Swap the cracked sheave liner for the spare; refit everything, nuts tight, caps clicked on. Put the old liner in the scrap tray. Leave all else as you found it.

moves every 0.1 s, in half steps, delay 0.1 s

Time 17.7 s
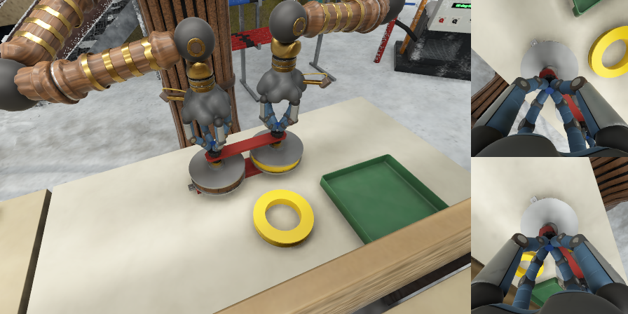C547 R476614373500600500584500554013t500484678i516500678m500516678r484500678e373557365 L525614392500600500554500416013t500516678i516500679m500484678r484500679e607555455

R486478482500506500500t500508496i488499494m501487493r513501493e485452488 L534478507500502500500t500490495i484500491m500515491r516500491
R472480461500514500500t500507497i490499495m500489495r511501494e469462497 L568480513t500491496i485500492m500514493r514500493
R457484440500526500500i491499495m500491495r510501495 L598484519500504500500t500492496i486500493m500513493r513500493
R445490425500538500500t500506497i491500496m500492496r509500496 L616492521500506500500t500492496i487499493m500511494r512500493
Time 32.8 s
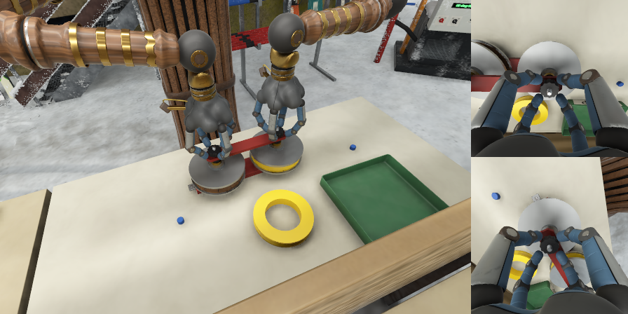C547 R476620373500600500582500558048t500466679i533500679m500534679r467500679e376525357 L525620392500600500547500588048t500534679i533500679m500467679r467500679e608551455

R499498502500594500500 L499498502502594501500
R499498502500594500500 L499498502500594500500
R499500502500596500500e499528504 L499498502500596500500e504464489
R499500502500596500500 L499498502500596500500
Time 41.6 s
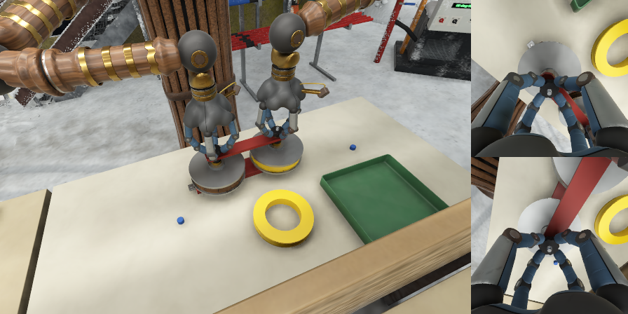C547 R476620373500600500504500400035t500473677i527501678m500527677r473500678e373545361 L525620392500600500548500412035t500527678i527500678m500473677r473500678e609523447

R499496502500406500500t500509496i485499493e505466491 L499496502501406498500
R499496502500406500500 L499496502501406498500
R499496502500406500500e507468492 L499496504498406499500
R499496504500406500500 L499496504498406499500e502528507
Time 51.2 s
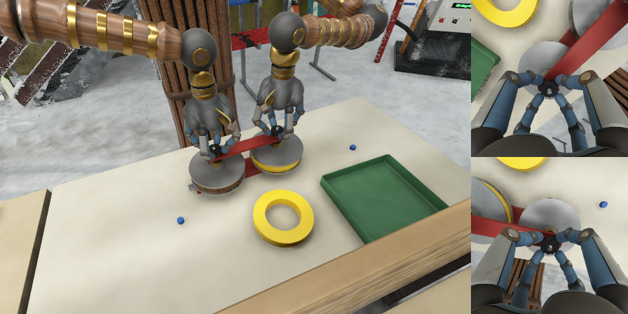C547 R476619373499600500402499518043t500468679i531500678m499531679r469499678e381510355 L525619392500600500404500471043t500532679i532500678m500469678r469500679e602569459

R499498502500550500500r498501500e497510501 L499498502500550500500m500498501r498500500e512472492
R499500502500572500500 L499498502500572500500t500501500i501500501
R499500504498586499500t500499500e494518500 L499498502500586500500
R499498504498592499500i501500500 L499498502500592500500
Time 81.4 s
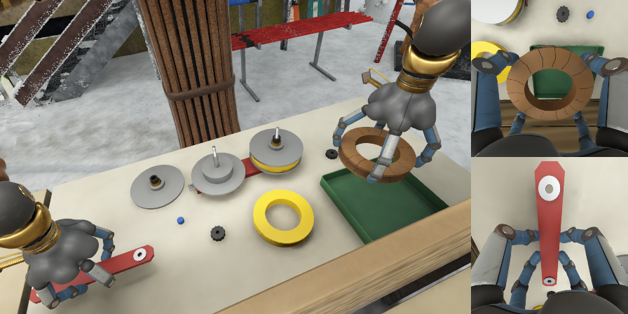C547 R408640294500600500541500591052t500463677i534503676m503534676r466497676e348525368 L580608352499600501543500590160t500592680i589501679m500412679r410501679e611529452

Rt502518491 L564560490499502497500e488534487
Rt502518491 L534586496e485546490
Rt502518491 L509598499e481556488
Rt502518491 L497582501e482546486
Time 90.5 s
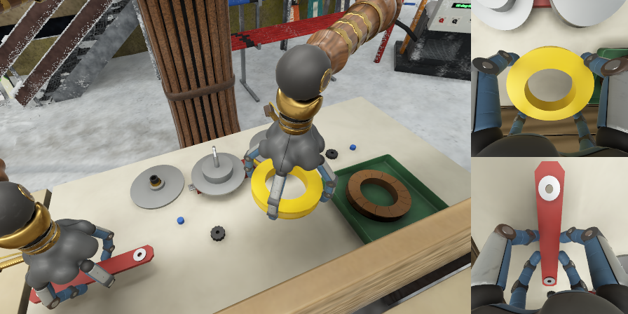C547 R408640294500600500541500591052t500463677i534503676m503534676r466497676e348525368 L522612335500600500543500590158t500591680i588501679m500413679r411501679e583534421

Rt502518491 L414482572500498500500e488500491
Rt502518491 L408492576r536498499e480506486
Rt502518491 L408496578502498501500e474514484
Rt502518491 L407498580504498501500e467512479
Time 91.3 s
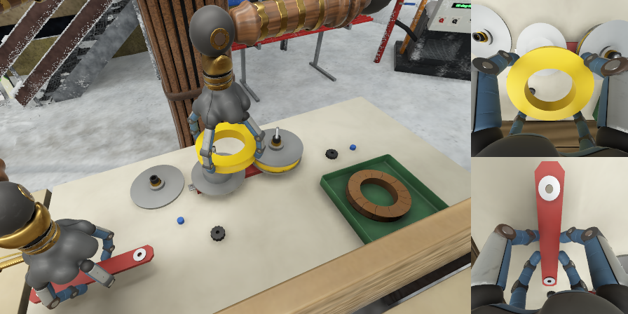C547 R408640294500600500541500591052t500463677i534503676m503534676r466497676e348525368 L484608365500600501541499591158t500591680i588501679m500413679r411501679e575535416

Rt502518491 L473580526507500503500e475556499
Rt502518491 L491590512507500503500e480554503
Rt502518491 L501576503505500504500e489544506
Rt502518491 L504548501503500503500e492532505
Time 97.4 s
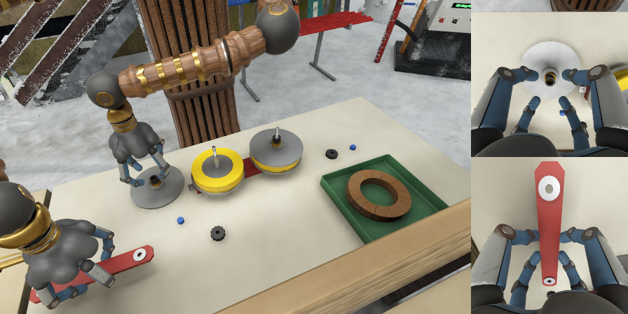C547 R408640294500600500541500591052t500463677i534503676m503534676r466497676e348525368 L424635367500600501541499591071t500547678i544500679m500457679r456500679e521550401

Rt502518491 L504538506t500499500i501500500m500498500r499500500
Rt502518491 L503544503
Rt502518491 L501544503m500490503e489518506
Rt502518491 L501538503t500501501i500500501m500499501r499500501
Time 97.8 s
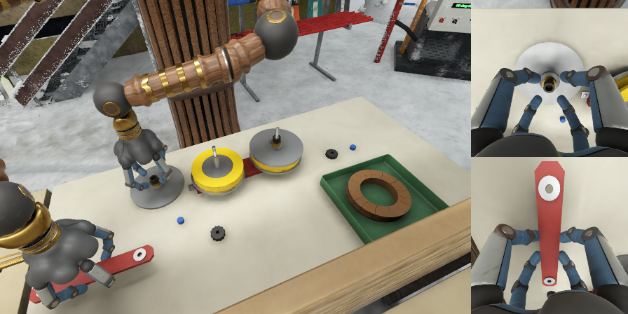C547 R408640294500600500541500591052t500463677i534503676m503534676r466497676e348525368 L424642367500600501541499591060t500542677i537500677m500463677r462500677e520554403

Rt502518491 L501524503t500494501i492500501m500508501r508500501
Rt502518491 L503514503t500489500i488500500m500511500r511500500
Rt502518491 Lt500488500i489500500m500512500r512500500
Rt502518491 L501500503t500494500i494500500m500506500r506500500
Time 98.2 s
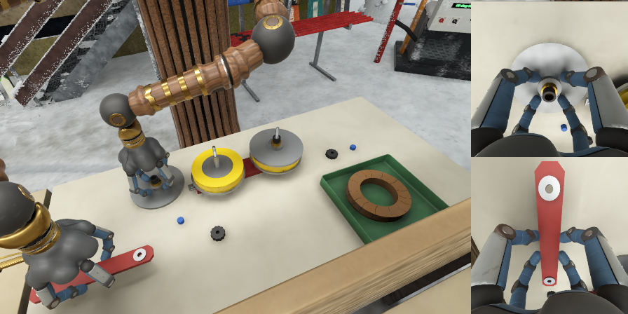C547 R408640294500600500541500591052t500463677i534503676m503534676r466497676e348525368 L424650367500600501541499591058t500539679i537500679m500462679r462500679e519557404

Rt502518491 L501500503t500499500i498500500m500501500r501500500
Rt502518491 Lt500493497i488500495m500510495r511500495
Rt502518491 Lt500485492i476500488m500522488r523500488
Rt502518491 Lt500478488i467500481m500532482r533500481
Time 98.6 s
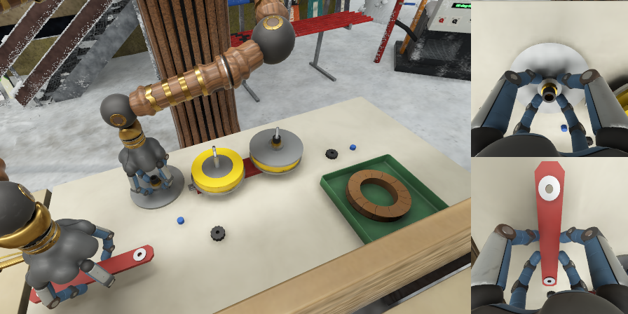C547 R408640294500600500541500591052t500463677i534503676m503534676r466497676e348525368 L424650367500600501541499591049t500534679i534500680m500466679r466500679e519557404

Rt502518491 Lr532500482
Rt502518491 Lm500530484r531500483
Rt502518491 Lt500480490i469500483
Rt502518491 L501494503r531501483
Rt502518491 L501488503
Rt502518491 L501474503
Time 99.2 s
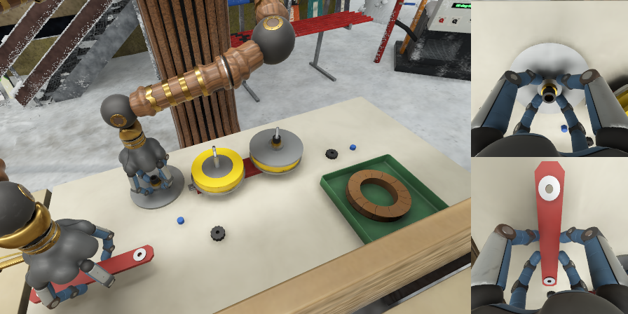C547 R408640294500600500541500591052t500463677i534503676m503534676r466497676e348525368 L424650367500600501541499591046t500533678i532500678m500468678r467500678e519557404

Rt502518491 L501456503
Rt502518491 L501434503e504472491
Rt502518491 L501418503e505460487
Rt502518491 L501404503e508450486
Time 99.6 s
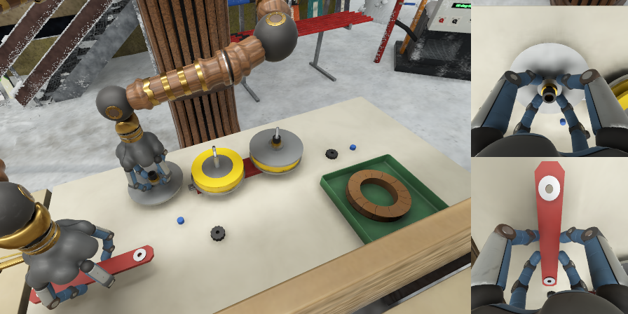C547 R408640294500600500541500591052t500463677i534503676m503534676r466497676e348525368 L424642367500600500541500591045t500533678i532499678m499468678r467500678e521554403

Rt502518491 L501398503e505450487
Rt502518491 L509394504e511452489
Rt502518491 L521396506e521452491
Rt502518491 L545410507e545456496
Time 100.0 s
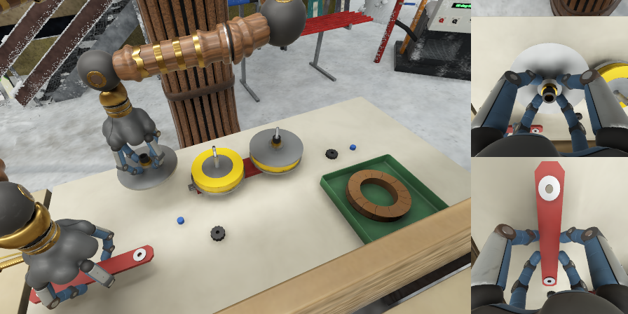C547 R408640294500600500541500591052t500463677i534503676m503534676r466497676e348525368 L424624367500600500541500591045t500533678i532499678m499468678r467500678e524543400

Rt502518491 L568428512e559470502
Rt502518491 L587452512e577484511
Rt502518491 L597474514e585494518
Rt502518491 L604488515e588500523
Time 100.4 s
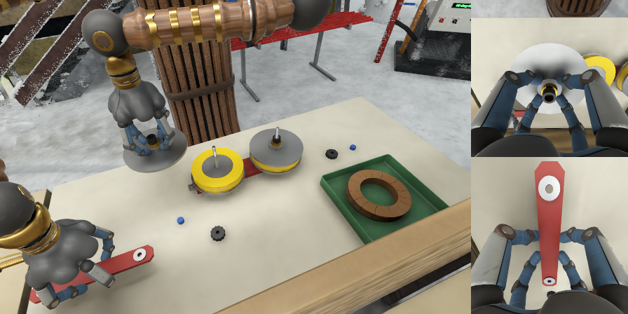C547 R408640294500600500541500591052t500463677i534503676m503534676r466497676e348525368 L438607369500600500541500591045t500533678i532499678m499468678r467500678e538536401

Rt502518491 L604494515i469502483m502530484r531499483e590500528
Rt502518491 L600498513e586500531
Rt502518491 L596500514e581504536
Rt502518491 L583504513e565504532
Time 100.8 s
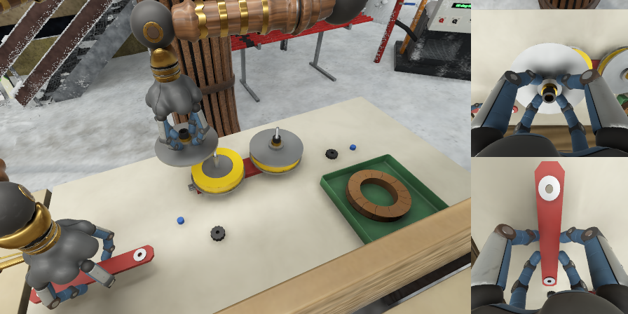C547 R408640294500600500541500591052t500463677i534503676m503534676r466497676e348525368 L458606371500600500541500591045t500533678i532500678m500468678r467500678e559536407

Rt502518491 L567508511e552502527
Rt502518491 L544512508
Rt502518491 L522510504
Rt502518491 L507506503
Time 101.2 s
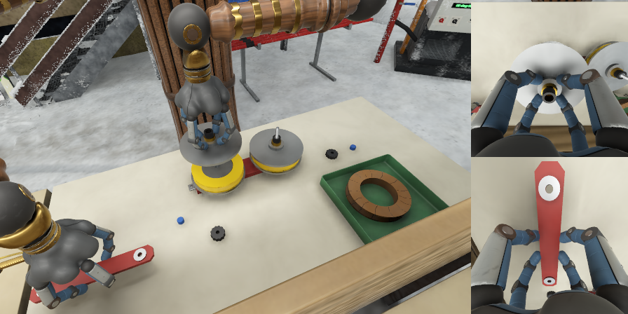C547 R408640294500600500541500591052t500463677i534503676m503534676r466497676e348525368 L475609373500600500541500591045t500533678i532500678m500468678r467500678e571537414

Rt502518491
Rt502518491
Rt502518491
Rt502518491
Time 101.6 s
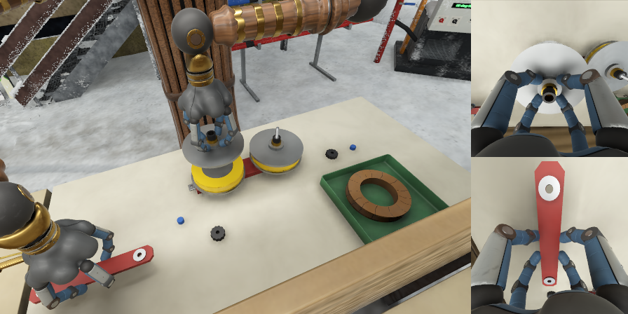C547 R408640294500600500541500591052t500463677i534503676m503534676r466497676e348525368 L476610373500600500541499591045t500533678i532500678m500468678r467500678e572538414

Rt502518491 L501500503
Rt502518491 L501510503
Rt502518491 L500522504
Rt502518491 L500532504
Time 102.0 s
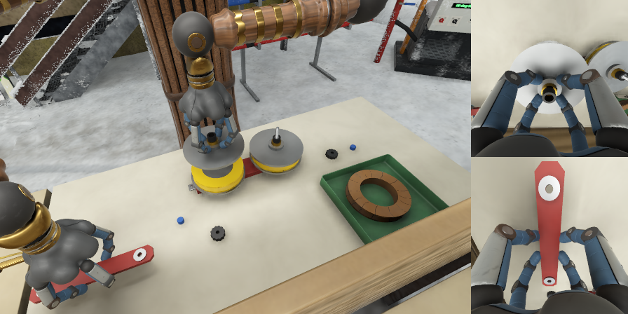C547 R408640294500600500541500591052t500463677i534503676m503534676r466497676e348525368 L476613373500600501541499591045t500533678i532500678m500468678r467500678e572539414

Rt502518491 L501536503
Rt502518491 L501536503e495518502
Rt502518491 L500528504e497514503
Rt502518491 L500518504e496510500
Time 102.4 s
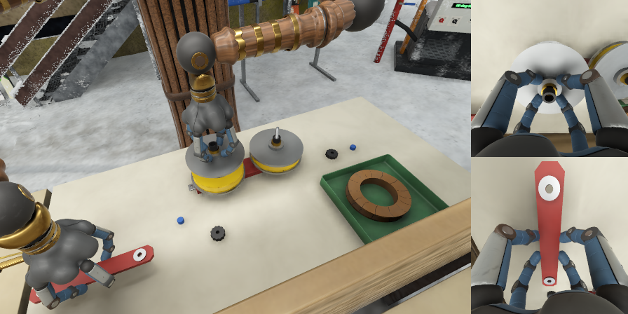C547 R408640294500600500541500591052t500463677i534503676m503534676r466497676e348525368 L476622373500600501541499591045t500533678i532500678m500468678r467500678e571544415

Rt502518491 L501506503e496504499
Rt502518491
Rt502518491
Rt502518491
Rt502518491 L503496503
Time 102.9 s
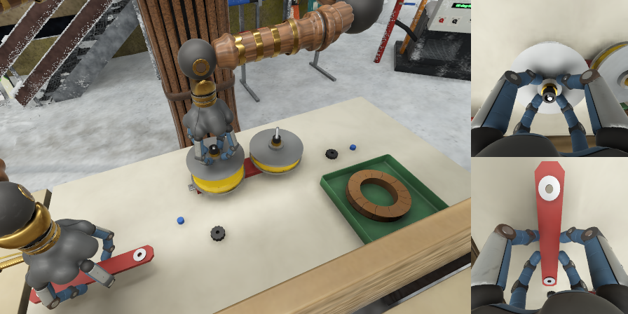C547 R408640294500600500541500591052t500463677i534503676m503534676r466497676e348525368 L476624373500600501541499591045t500533678i532500678m500468678r467500678e571545415

Rt502518491 L503502503
Rt502518491 L500512504
Rt502518491 L500524504
Rt502518491 L500538504t500483492i473501486m501526487r527501486
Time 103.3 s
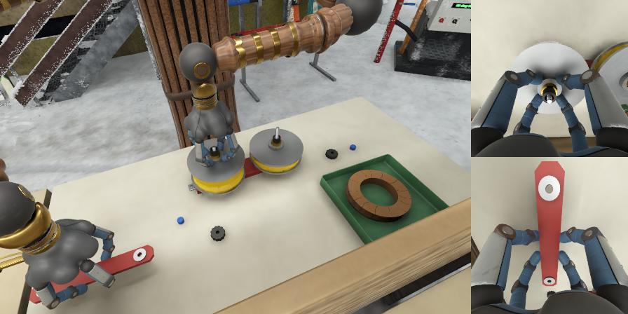C547 R408640294500600500541500591052t500463677i534503676m503534676r466497676e348525368 L476626373500600500541499591045t500533678i532500678m500468678r467500678e571546416

Rt502518491 L501536503t500493497i488500495m500511495r512500495
Rt502518491 L501524503t500501500i501500500m500499500r499500500
Rt502518491 L500510504e496500499
Rt502518491 Lt500501500i502500500m500498500r499500500
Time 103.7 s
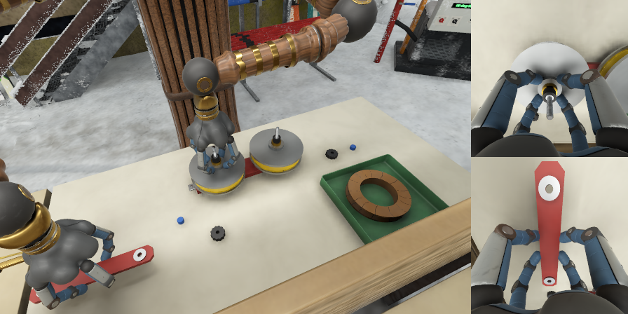C547 R408640294500600500541500591052t500463677i534503676m503534676r466497676e348525368 L476634373500600501541500591049t500534678i533500679m500466678r466500679e570551417

Rt502518491 Lt500502500i502500500m500498500r498500500
Rt502518491 Lt500504500i505500500m500495500r495500500
Rt502518491 Lt500511500i512500500m501489500r489500500
Rt502518491 Lt500512500i514500500m501487500r488500500
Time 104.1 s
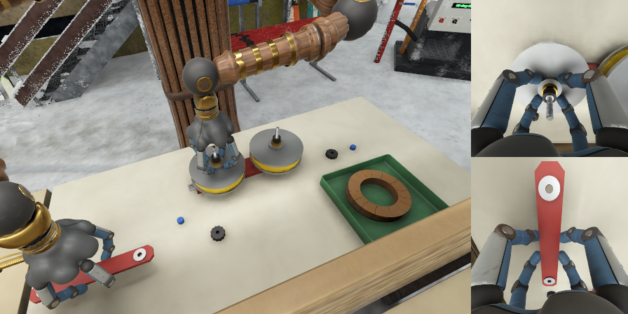C547 R408640294500600500541500591052t500463677i534503676m503534676r466497676e348525368 L476634373500600500541500591053t500537678i535500678m500464678r464500678e570550416

Rt502518491 Lt500512501i513501501m501488501r488500501
R501492503t502518491 L500498504t500509500i511501501m500490501r490500501
R501484503t502518491 L501488503t500510500i512501501m500488501r488500501
R501470503t502518491 L501472503t500503500r492500500
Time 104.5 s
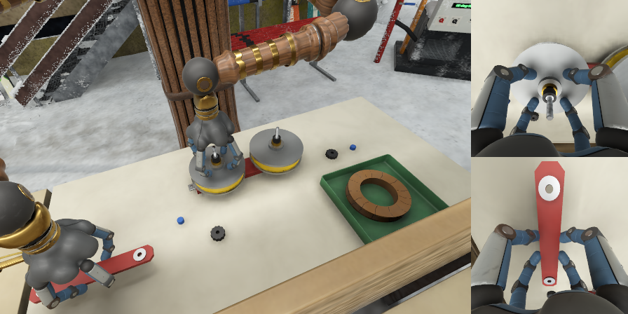C547 R408640294500600500541500591052t500463677i534503676m503534676r466497676e348525368 L476633373500600500541500591080t500551678i550500678m500451678r451500679e570550416

R501454503t502518491 L500446504t500498500i501500500m500499500r499500500
R502438505t502518491 L502426505t500497500i495499500m500505500r505500500
R504418506t502518491e498456499 L507408505500496500500t500492500i488499500m500511500r512500500e508450490
R509406510t502518491e500448500 L519406507500492500500t500489500i488500500m500511500r512500500
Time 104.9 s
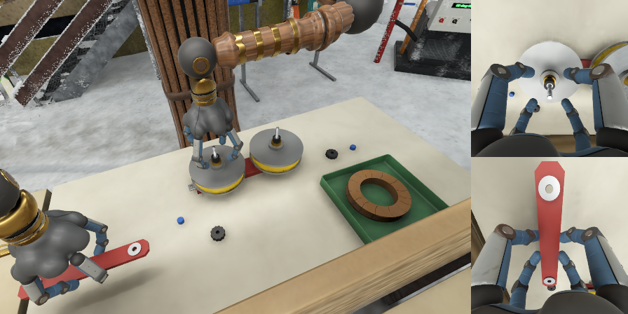C547 R408630294500600500541500591052t500463677i534503676m503534676r466497676e346520369 L476621373500600500541500591084t500551678i552500679m500448679r448500679e571545416

R520404521t502518491e499450502 L547424512500486500500t500489500i488500500m500511500r511500500
R537418538t502518491e504456500 L578452520500476500500t500498500i495500499m500505499r505500499
R557440552t502518491e510464497 L602478525500468500500t500501500i499500500m499500500r501500500
R569464565t502518491e518474492 L618494529502462501500t500500501i499500500m500501500r501500500
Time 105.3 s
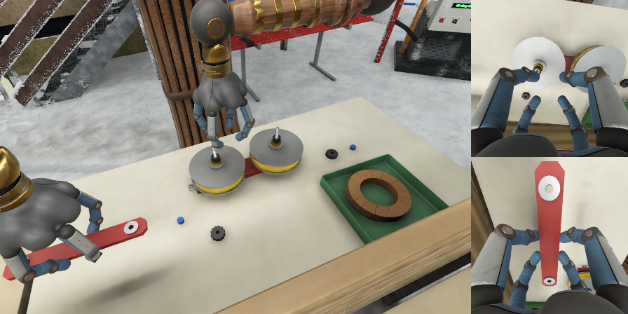C547 R412613298500600500541500591052t500463677i534503676m503534676r466497676e344507370 L485607375500600499530500595063t500541678i541500679m500459679r459500679e580536419

R575484572t502518491e521486489 L621500530502454501500t500490497i487500496m500513496r513500496
R576494575t502518491e527494485 L620500529500448500500t500482493i475500490m500525490r525500490
R575498576t502518491e530496484 L618498529501442498500t500499501i500500501m500500501r500500501
R574496576t502518491e535496481 L618498529501440498500t500505503m500492504r491500504
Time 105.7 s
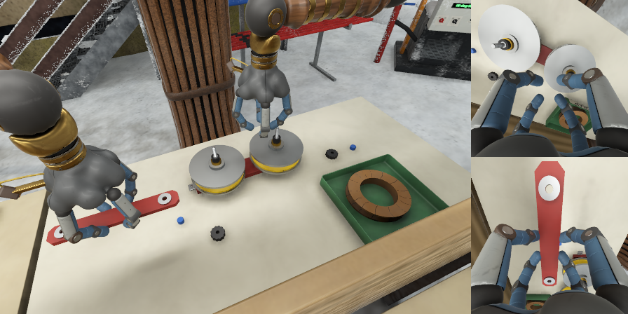C547 R430609315500600500541501591052t500463677i534503676m503534676r466497676e347502369 L515607382499600499491501600037t500530674i526500673m500474673r475500673e600538438

R576496575t502518491e540498479 L618498528501440498500t500509504
R576496575t502518491e543500478 L620500529503440499500
R578496575t502518491e550500476 L620500529500442500500
R576496575t502518491e554500476 L620498529500448500500
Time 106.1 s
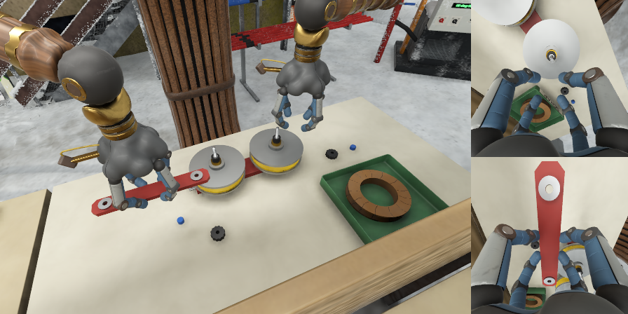C547 R444609329500600500541500591052t500463677i534503676m503534676r466497676e354500366 L537607387500600500452500588057t500538679i538500679m500462679r462500679e613539458

R575496576t502518491e554508476 L620498529501454498500
R574496574t502518491e556508477 L614498527501462498500
R574498574t502518491e567504477 L604500525501470498500
R574498574t502518491e569506477 L590498522501478498500
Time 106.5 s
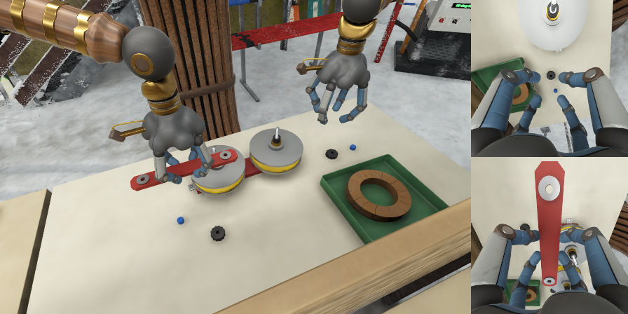C547 R464609347500600500541500591052t500463677i534503676m503534676r466497676e366500361 L566607393499600500423499563058t500539679i538500679m500462679r462500679e621540480

R574496574t502518491e573510479 L563498516501486498500
R574496574t502518491e578508481 L535498509501490498500
R572498573t502518491e577512483 L511498504
R571498572t502518491e580514486
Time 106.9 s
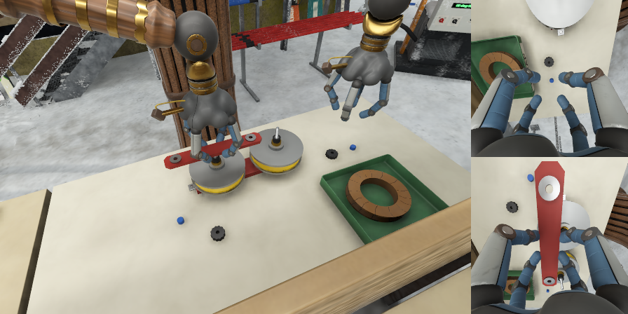C547 R478609361500600500541500591052t500463677i534503676m503534676r466497676e381500357 L578607396499600500416499555058t500539679i538500679m500462679r462500679e624540490

R571498572t502518491e582514489
R566500568t502518491e580512492
R555506558t502518491e572518496
R539512543t502518491e556522498
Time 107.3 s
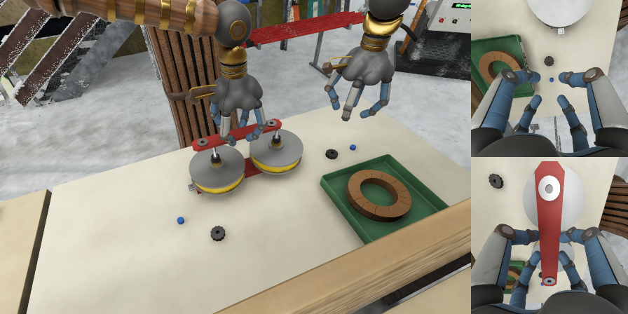C547 R496610378500600500541500591052t500463677i534503676m503534676r466497676e399502354 L579607396500600501416500555058t500539679i538500679m500462679r462500679e624539490

R520514525t502518491e529518498
R506512511t502518491e515512499 L496498500
Rt502518491
Rt502518491
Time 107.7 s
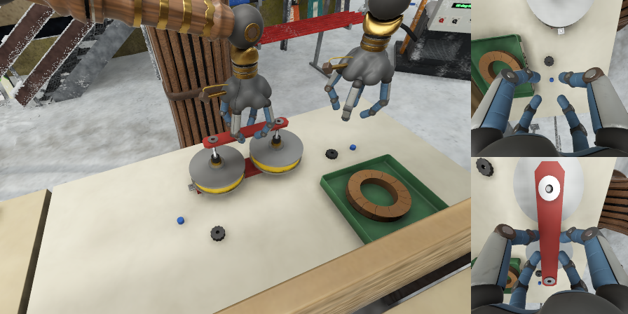C547 R501613383500600500541500591052t500463677i534503676m503534676r466497676e408505354 L579607396500600501416500555058t500539679i538500679m500462679r462500679e624539490

Rt502518491
R499496502t502518491
Rt502518491
Rt502518491
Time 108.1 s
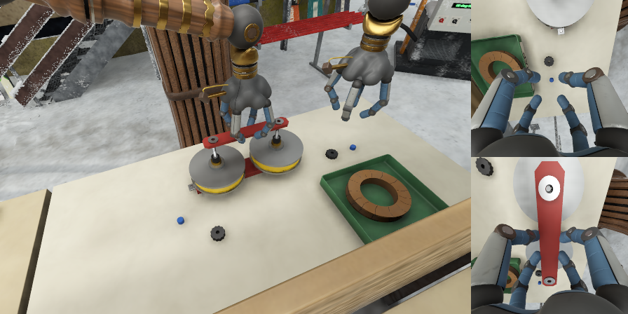C547 R501613383500600500541500591052t500463677i534503676m503534676r466497676e408505354 L579607396500600500416500555058t500539679i538500679m500462679r462500679e624539490

R496498500t502518491 L494498500
R494498500t502518491
Rt502518491
Rt502518491
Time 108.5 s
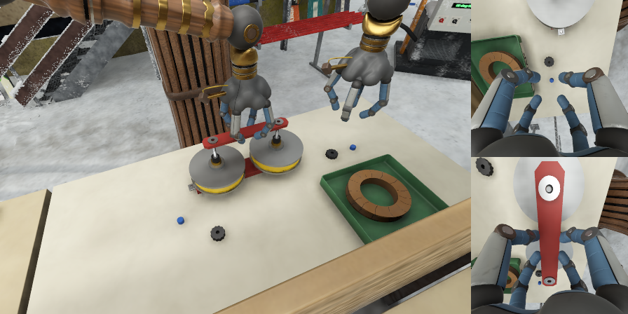C547 R500613382500600500541500591052t500463677i534503676m503534676r466497676e407506354 L578607396500600501416500555058t500539679i538500679m500462679r462500679e624539489

Rt502518491
Rt502518491
R497500501t502518491
R496506500t502518491
R496510500t502518491
R496510500t502518491
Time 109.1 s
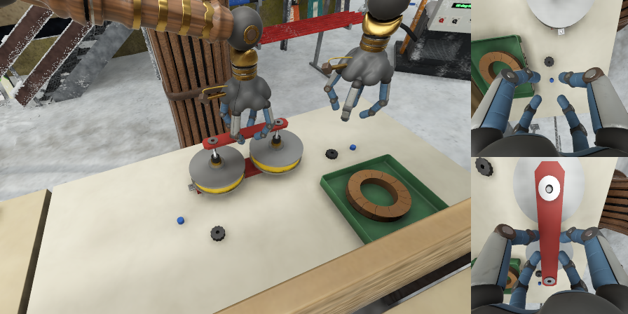C547 R500614382500600500541500591052t500463677i534503676m503534676r466497676e407506354 L578607396500600500416500555058t500539679i538500679m500462679r462500679e624539489

R497510501t502518491
R497510503t502518491
R497506503t502518491
Rt502518491
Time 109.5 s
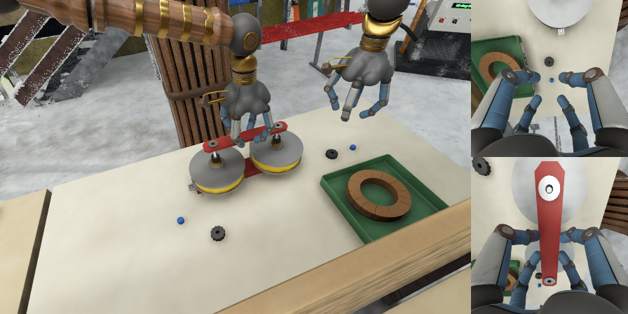C547 R500617382500600500541500591052t500463677i534503676m503534676r466497676e407508354 L578607396500600501416500555058t500539679i538500679m500462679r462500679e624539489

Rt502518491
Rt502518491
Rt502518491
R497498501t502518491
Rt502518491
R497502503t502518491
R497506503t502518491
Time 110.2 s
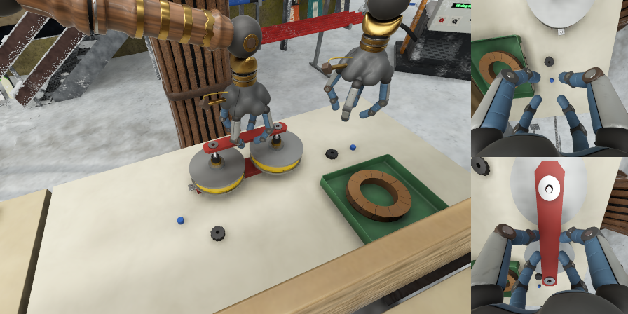C547 R500618382500600500541500591052t500463677i534503676m503534676r466497676e408509354 L578607396500600501416500555058t500539679i538500679m500462679r462500679e624539489

R497512501t502518491
R497514501t502518491
R497518501t502518491
R497520503t502517491i479483489m483478488r520516489e504516500
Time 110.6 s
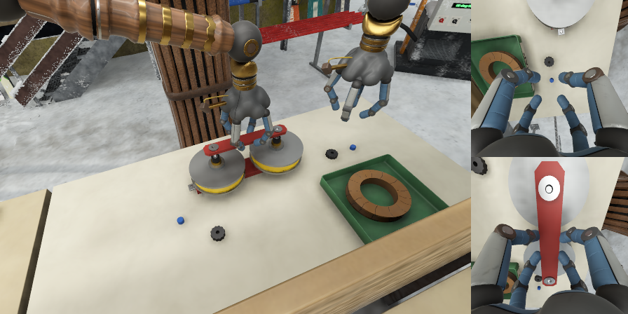C547 R500620382500600500541500591052t500463677i534503676m503534676r466497676e408511353 L578607396500600501416500555058t500539679i538500679m500462679r462500679e624539489

R497522503500498500500t501508497i490495496m495489496r510505496e509512499
R497518501t500501500i500500501m500500501r500500501 Le498504495
R496510500t500499500i501500500m500501500r499501500
R495504502t500498500i502498500m499502500r498501500
